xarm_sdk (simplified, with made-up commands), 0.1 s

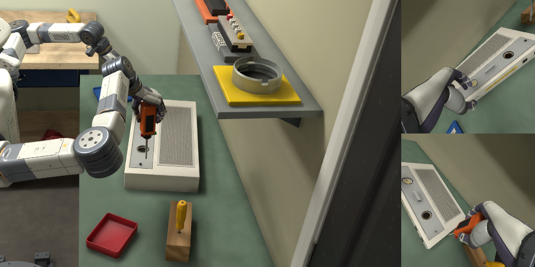R 531 22 300, 1 0 -100, 95 31 1, 35, tips 19 22 124, 20 73 125, 4 72 125, -12 70 121, -28 68 109. L 467 369 217, 0 -1 -100, -96 26 0, 35, tips 15 -22 124, 24 -72 126, 6 -71 125, -10 -40 66, -21 -39 60. Base. Camera 355 -1291 1179, 22 79 -57, 98 -19 10
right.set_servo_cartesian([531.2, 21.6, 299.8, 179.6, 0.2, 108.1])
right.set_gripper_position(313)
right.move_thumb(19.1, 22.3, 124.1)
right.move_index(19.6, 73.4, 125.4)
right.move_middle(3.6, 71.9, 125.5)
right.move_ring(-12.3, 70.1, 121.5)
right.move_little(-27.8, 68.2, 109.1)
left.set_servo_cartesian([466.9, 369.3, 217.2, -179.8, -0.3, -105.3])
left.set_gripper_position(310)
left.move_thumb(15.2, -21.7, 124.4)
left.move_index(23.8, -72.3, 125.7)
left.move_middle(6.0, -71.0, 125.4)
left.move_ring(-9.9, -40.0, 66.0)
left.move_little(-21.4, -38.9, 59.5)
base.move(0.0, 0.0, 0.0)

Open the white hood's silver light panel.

right.set_servo_cartesian([497.6, -29.8, 302.8, 180.1, 0.3, 103.1])
right.set_gripper_position(181)
right.move_thumb(19.0, 57.3, 111.1)
right.move_index(19.7, 52.3, 119.5)
right.move_middle(4.3, 60.9, 122.1)
right.move_ring(-11.9, 64.8, 120.5)
right.move_little(-27.6, 68.7, 109.1)
left.set_servo_cartesian([480.9, 351.9, 210.2, -179.8, -0.2, -104.6])
left.set_gripper_position(273)
left.move_thumb(15.2, -24.7, 124.4)
left.move_index(23.8, -69.3, 125.7)
left.move_middle(6.0, -69.2, 125.4)
left.move_ring(-10.4, -40.1, 65.6)
left.move_little(-21.1, -39.4, 59.8)
base.move(0.0, 0.2, 0.0)
